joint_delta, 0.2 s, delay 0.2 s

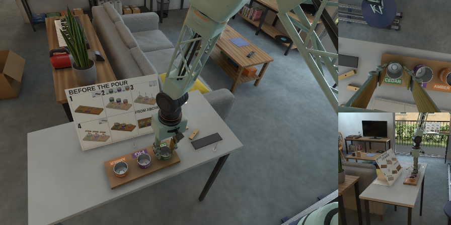R joints -29 48 119 1 13 27, 610 317 61, 0 0 -100, -2 100 0, 56. Torso joints 260. Base. Camera 172 569 872, 59 -33 -73, -41 -91 8

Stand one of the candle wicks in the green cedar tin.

R500501500499498501518 B500500500
